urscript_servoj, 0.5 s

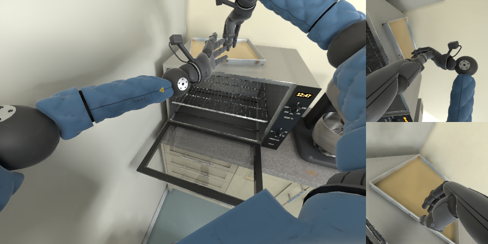R joints 111 54 -90 69 70 -82 43, 604 -486 1370, -1 0 -100, 87 -49 -1, 15, tips 16 31 123, 25 63 124, 6 62 125, -14 63 121. L joints 92 -18 -95 61 -68 -13 -82, 443 -377 1433, -32 -86 39, -85 44 28, 27, tips 57 -103 74, 33 -140 100, 6 -153 101, -22 -145 97. Torso joints 550. Camera 96 -39 1559, 65 -31 -69, -43 -90 0
servoj([1.9341, 0.9476, -1.5735, 1.2119, 1.2187, -1.4392, 0.7494]) # right
rq_move(216) # right
set_thumb([0.016, 0.031, 0.123]) # right
set_index([0.025, 0.063, 0.124]) # right
set_middle([0.006, 0.062, 0.125]) # right
set_ring([-0.014, 0.063, 0.121]) # right
servoj([1.5988, -0.3191, -1.6618, 1.0701, -1.1800, -0.2346, -1.4306]) # left
rq_move(184) # left
set_thumb([0.057, -0.103, 0.074]) # left
set_index([0.033, -0.140, 0.100]) # left
set_middle([0.006, -0.153, 0.101]) # left
set_ring([-0.022, -0.145, 0.097]) # left
set_torso([0.550])

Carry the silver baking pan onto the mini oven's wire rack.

servoj([1.9221, 0.9275, -1.6104, 1.1825, 1.2168, -1.3979, 0.7772]) # right
rq_move(215) # right
set_thumb([0.017, 0.032, 0.123]) # right
set_middle([0.006, 0.062, 0.124]) # right
servoj([1.3369, -0.3034, -1.6152, 1.1406, -1.3342, -0.5247, -1.3132]) # left
set_thumb([0.058, -0.103, 0.074]) # left
set_index([0.033, -0.143, 0.097]) # left
set_ring([-0.022, -0.144, 0.097]) # left
set_torso([0.551])
